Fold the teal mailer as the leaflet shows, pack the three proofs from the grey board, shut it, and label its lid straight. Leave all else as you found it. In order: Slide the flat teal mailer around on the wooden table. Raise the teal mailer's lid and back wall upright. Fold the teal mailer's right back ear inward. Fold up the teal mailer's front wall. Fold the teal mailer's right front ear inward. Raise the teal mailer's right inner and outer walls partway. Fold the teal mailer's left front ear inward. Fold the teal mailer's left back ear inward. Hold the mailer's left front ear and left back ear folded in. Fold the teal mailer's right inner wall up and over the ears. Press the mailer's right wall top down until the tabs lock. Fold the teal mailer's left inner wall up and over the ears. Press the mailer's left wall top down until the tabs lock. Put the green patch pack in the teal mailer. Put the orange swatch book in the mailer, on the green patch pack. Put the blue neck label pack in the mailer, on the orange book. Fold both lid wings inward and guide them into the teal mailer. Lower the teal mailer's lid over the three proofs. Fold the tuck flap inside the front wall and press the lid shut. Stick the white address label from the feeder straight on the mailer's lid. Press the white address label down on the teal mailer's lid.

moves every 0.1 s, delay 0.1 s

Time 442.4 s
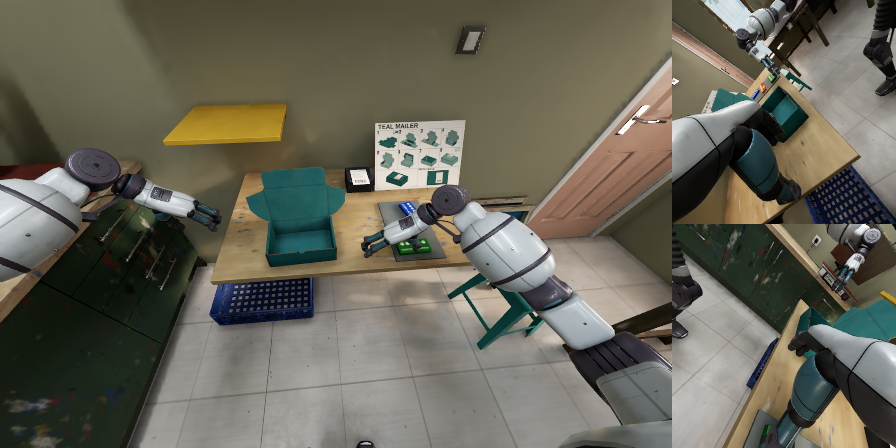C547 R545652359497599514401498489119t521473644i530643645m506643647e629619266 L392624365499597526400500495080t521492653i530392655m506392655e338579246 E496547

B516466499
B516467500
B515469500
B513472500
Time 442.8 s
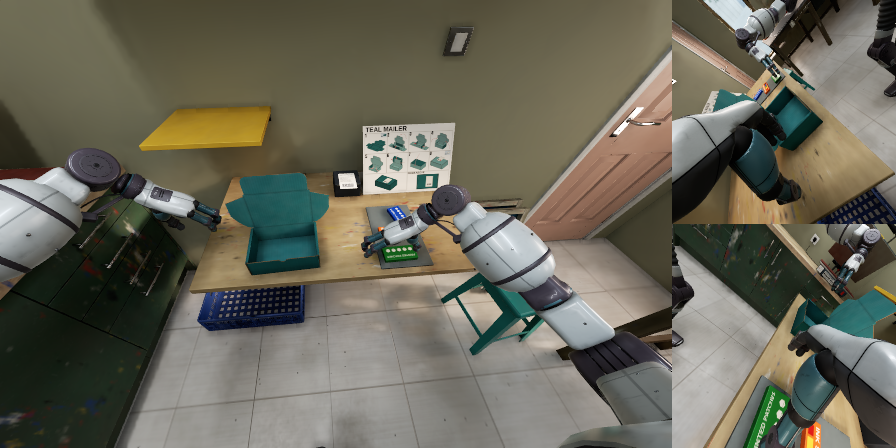C547 R545652359497599513401498489119t521473644i530643645m506643647e629619266 L392624365499597526400500495080t521492653i530392655m506392655e338579246 E496547

B511477500
B508483500
B505490500
hold
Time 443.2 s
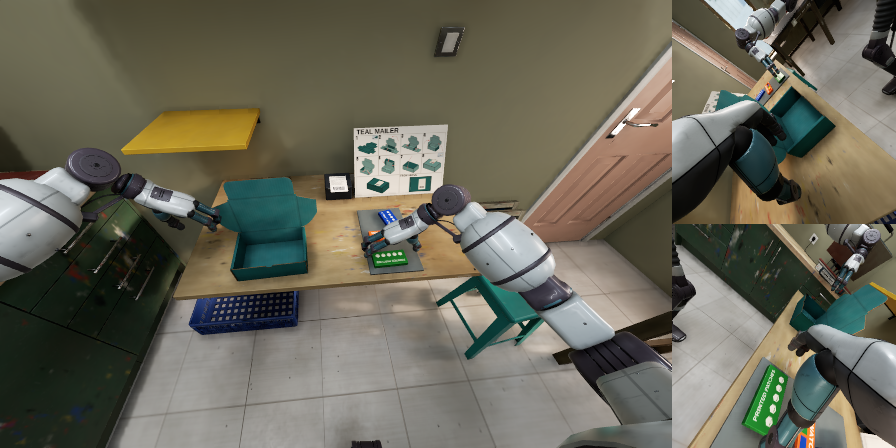C547 R545652359496599513401498489119t521473644i530643645m506643647e629619266 L392624365499597526400500495080t521492653i530392655m506392655e338579246 E496547

hold
hold
hold
L501500500
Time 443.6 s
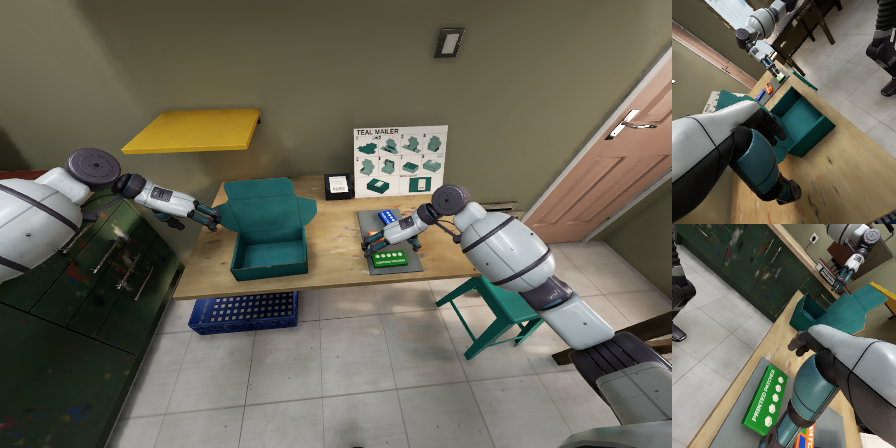C547 R545652359497599514401498489119t521473644i530643645m506643647e631619267 L392624365499597526400500495080t521492653i530392655m506392655e340579247 E496547

hold
hold
hold
R500502500m500499500
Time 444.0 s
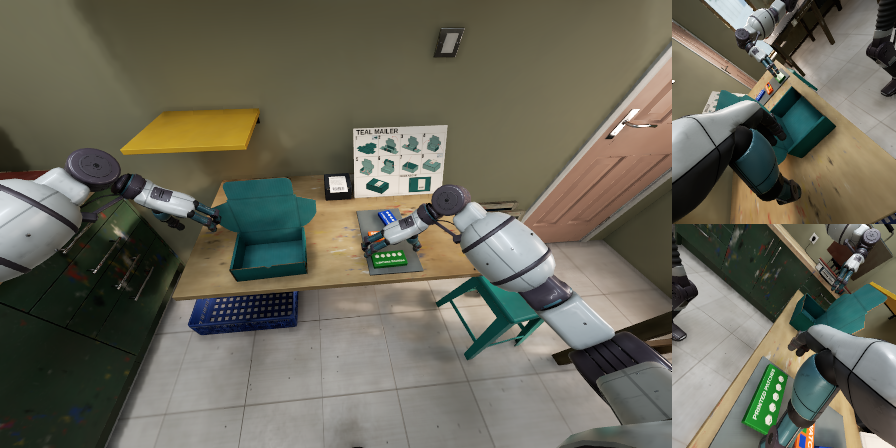C547 R545652359497599513401498489119t521473644i530643645m506643647e630619267 L392624365499597526400500495080t521492653i530392655m506392655e339579247 E496547

R503517503t500504502i500496503m500496503
R506531506500499500500t500507504i500493505m500492505
R505532506t500510506i500490506m500495503
R502523504t500508505i500494504m500494503
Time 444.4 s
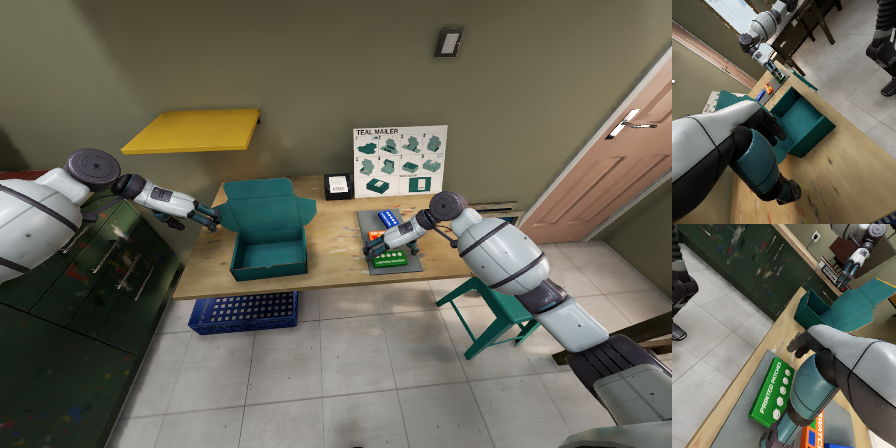C547 R547660361497599513401498488119t521478647i530638649m506638651e629621266 L392625365499597526400500495080t521492653i530392655m506392655e339579247 E496547

R500514501t500500501i500498500m500499500
R500507499t500501499i500494502m500495502
R500502499t500502500i500498501m500498501
Rt500505502i500499501m500501500
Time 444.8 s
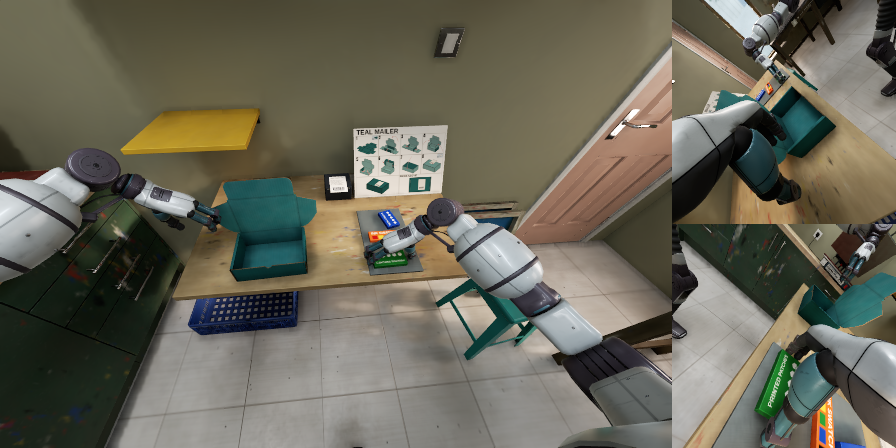C547 R547666362497599513401498488119t521482649i530632652m506633652e628623265 L392624365499597526400500495080t521492653i530392655m506392655e339579247 E496547

Rt500507503i500498500m500501499
Rt500510503i500496501m500499500
Ri500496501
R500500500
